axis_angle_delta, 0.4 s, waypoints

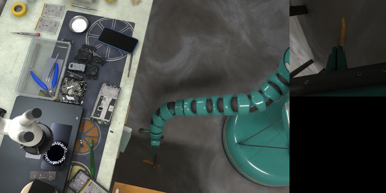R 656 223 95, -9 64 -76, 11 -76 -64, 1. Camera 670 532 1913, 6 -33 -94, -98 -20 1

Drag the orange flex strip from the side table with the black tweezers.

position: -0.1 -0.6 -0.3; rotation: -0.77 -0.47 -0.44 0.1; gripper: 0.4
